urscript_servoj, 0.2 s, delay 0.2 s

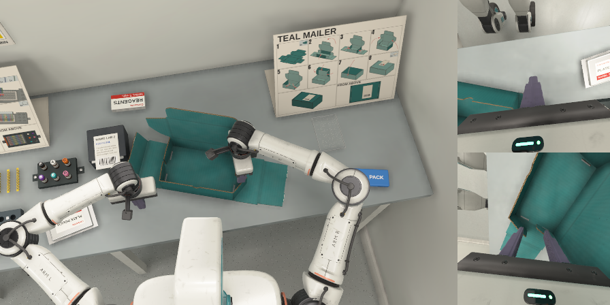R joints 112 25 -107 89 -70 83 -37, 484 -105 82, 0 1 -100, 99 12 0, 56. L joints 96 50 -87 116 -84 95 -106, 400 200 59, 0 0 -100, -12 99 0, 0. Torso joints 295. Base. Camera -2 -46 1427, 38 -2 -93, -6 -100 0
servoj([1.9499, 0.4383, -1.8737, 1.5599, -1.2189, 1.4436, -0.6444]) # right
rq_move(144) # right
servoj([1.6685, 0.8747, -1.5242, 2.0296, -1.4616, 1.6516, -1.8560]) # left
rq_move(255) # left
set_torso([0.295])
set_base([0.000, 0.000, 0.0000])

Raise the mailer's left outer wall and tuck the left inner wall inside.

servoj([1.9318, 0.4350, -1.8832, 1.5520, -1.2229, 1.4356, -0.6550]) # right
rq_move(145) # right
servoj([1.6136, 0.8485, -1.4956, 1.8658, -1.4518, 1.5908, -2.1837]) # left
set_base([0.000, 0.000, 0.0003])
